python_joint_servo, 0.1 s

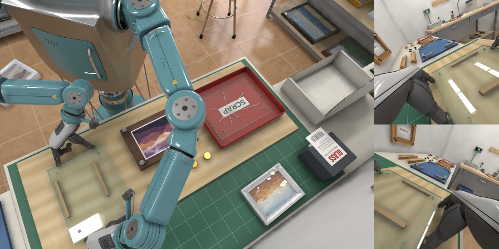R joints 76 -11 -96 94 32 -113 148, 421 103 22, 23 24 -94, 72 -69 0, 70, tips 13 -12 123, 15 102 125, 6 43 75. L joints 86 44 -94 52 132 -58 -46, 595 285 22, -23 -24 -94, -72 69 0, 71, tips 14 12 123, 14 -103 124, 6 -44 74. Torso joints 286. Base. Camera 578 473 768, -45 -6 -89, -26 96 6
right.servo_j([1.321, -0.188, -1.668, 1.633, 0.565, -1.969, 2.588])
right.gripper.move(0.070)
right.move_thumb(0.013, -0.012, 0.123)
right.move_index(0.015, 0.102, 0.125)
right.move_middle(0.006, 0.043, 0.075)
left.servo_j([1.507, 0.760, -1.646, 0.911, 2.305, -1.019, -0.797])
left.gripper.move(0.071)
left.move_thumb(0.014, 0.012, 0.123)
left.move_index(0.014, -0.103, 0.124)
left.move_middle(0.006, -0.044, 0.074)
torso.move(0.286)
base.move(0.000, 0.000, 0.000)

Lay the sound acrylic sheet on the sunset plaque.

right.servo_j([1.334, -0.191, -1.648, 1.639, 0.574, -1.983, 2.579])
right.gripper.move(0.072)
right.move_thumb(0.016, -0.012, 0.123)
right.move_index(0.015, 0.108, 0.123)
left.servo_j([1.526, 0.769, -1.645, 0.935, 2.296, -1.027, -0.772])
left.gripper.move(0.072)
left.move_thumb(0.016, 0.012, 0.123)
left.move_index(0.015, -0.107, 0.123)
left.move_middle(0.006, -0.044, 0.075)
